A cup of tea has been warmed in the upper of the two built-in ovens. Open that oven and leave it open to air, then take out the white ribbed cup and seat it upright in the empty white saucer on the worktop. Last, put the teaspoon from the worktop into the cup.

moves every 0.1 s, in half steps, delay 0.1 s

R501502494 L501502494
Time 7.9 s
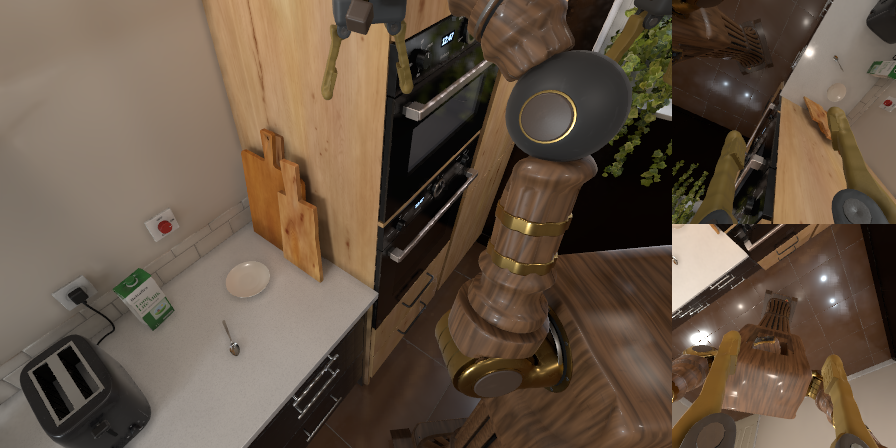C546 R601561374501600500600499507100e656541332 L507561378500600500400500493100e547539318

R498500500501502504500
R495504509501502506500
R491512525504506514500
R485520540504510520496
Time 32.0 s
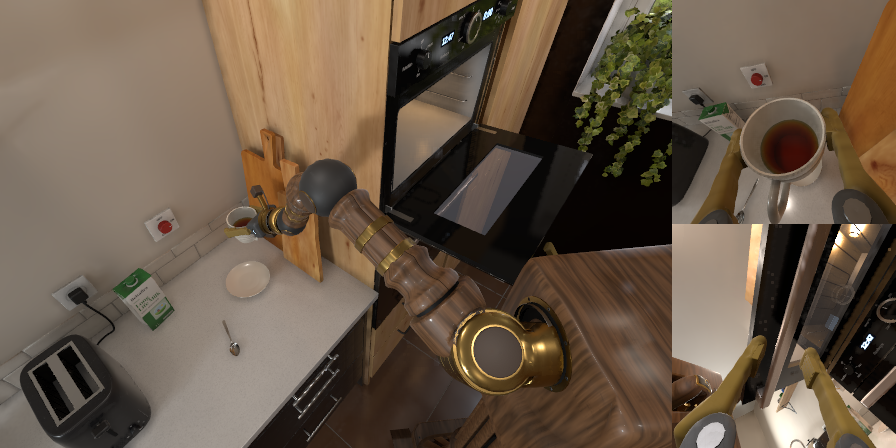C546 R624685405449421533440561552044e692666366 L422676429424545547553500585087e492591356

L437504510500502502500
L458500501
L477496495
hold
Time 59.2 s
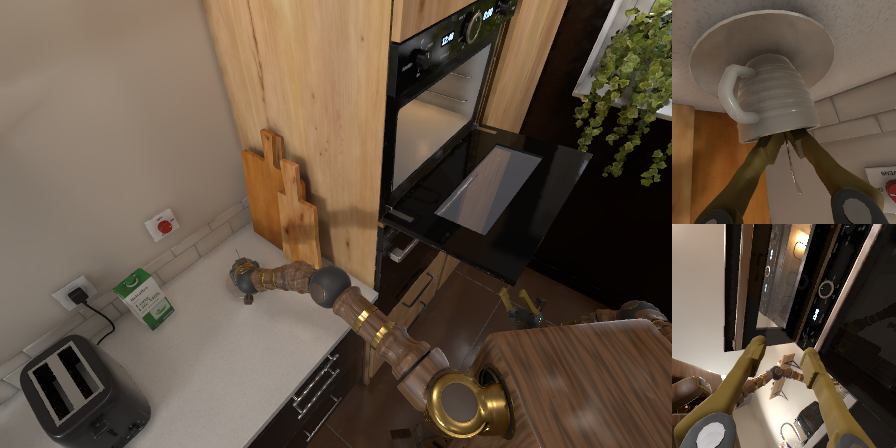C546 R625739405449421533440560552044e693721366 L411734434464560571411500455002e489663358

hold
hold
hold
hold
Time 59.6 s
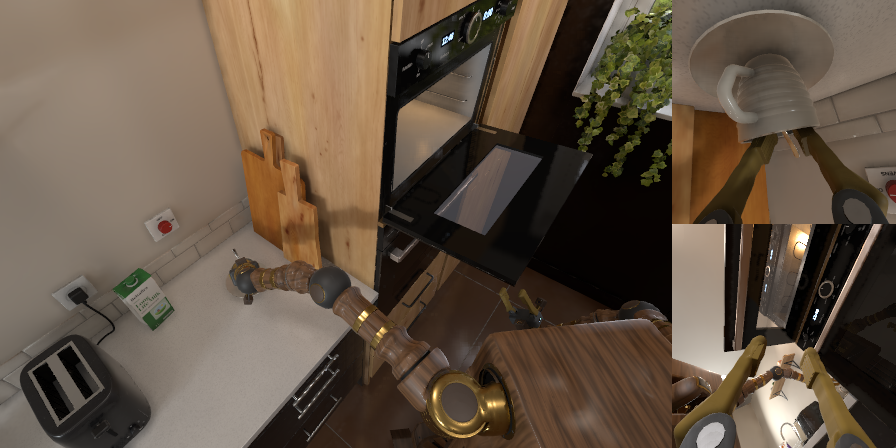C546 R625739405449421533440560552044e693721366 L411734434464561571411500455019e489663358

L507496489
L508490487
L508484485
L512472480
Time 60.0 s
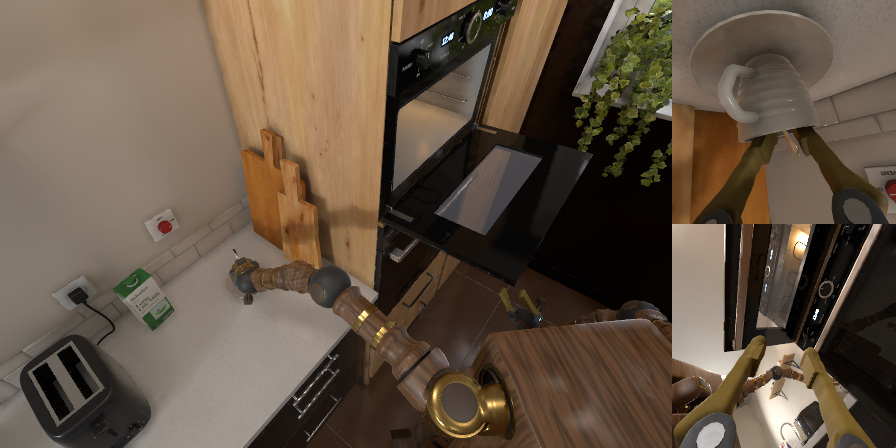C546 R625739405449421533440560552044e693721366 L411733434464560571411500455019e489663358

L513462476
L515450472e512470502
L516440468e514460500
L518432464e518450496
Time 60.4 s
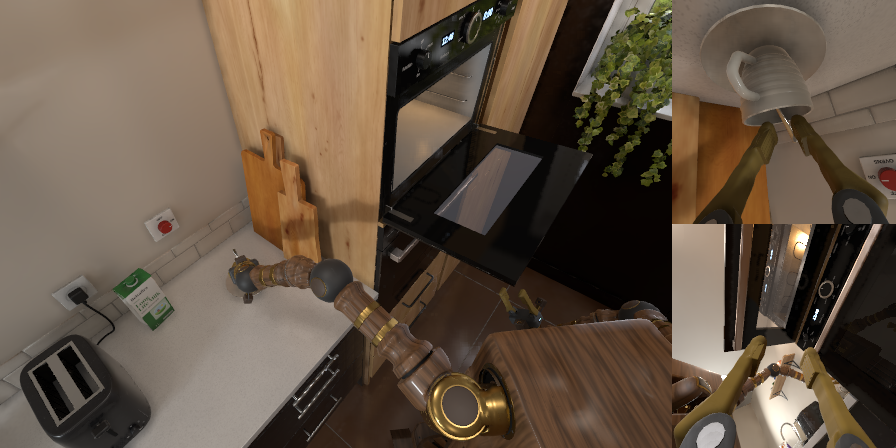C546 R625739405449421533440560552044e693721366 L412728432464560571411500455019e490656358

L521424459500500500508
L524420451
L527416446500500500520
L527418444
